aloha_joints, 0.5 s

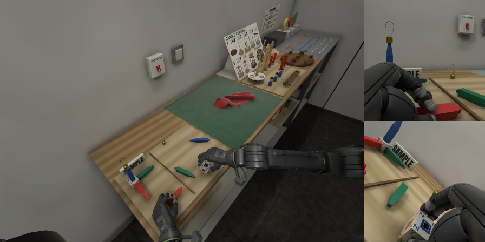R joints 27 16 -63 102 2 -47 38, 467 98 883, 26 26 -93, 74 56 37, 25, tips 14 21 104, 20 59 106, 5 59 105, -8 36 47, -19 35 43. L joints -18 63 -37 113 -79 -39 173, 411 260 878, 64 -53 -56, -77 -45 -45, 5, tips 10 -28 104, 19 -40 102, 7 -50 106, -9 -36 47, -18 -35 43. Torso joints 792. Camera 151 293 1460, 70 -25 -67, -40 -91 -7
[-0.311, 1.093, -0.645, 1.979, -1.386, -0.688, 3.014, 0.06, 0.010, -0.028, 0.104, 0.019, -0.040, 0.102, 0.007, -0.050, 0.106, -0.009, -0.036, 0.047, -0.018, -0.035, 0.043, 0.473, 0.280, -1.101, 1.776, 0.031, -0.829, 0.666, 0.32, 0.014, 0.021, 0.104, 0.020, 0.059, 0.106, 0.005, 0.059, 0.105, -0.008, 0.036, 0.047, -0.019, 0.035, 0.043, 0.792]

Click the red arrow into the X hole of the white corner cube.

[-0.328, 1.074, -0.620, 1.970, -1.398, -0.669, 3.010, 0.12, 0.009, -0.026, 0.104, 0.019, -0.043, 0.102, 0.007, -0.053, 0.106, -0.009, -0.036, 0.047, -0.018, -0.035, 0.043, 0.473, 0.277, -1.102, 1.766, 0.039, -0.827, 0.665, 0.38, 0.014, 0.018, 0.104, 0.020, 0.061, 0.106, 0.005, 0.060, 0.106, -0.008, 0.036, 0.047, -0.018, 0.036, 0.042, 0.791]
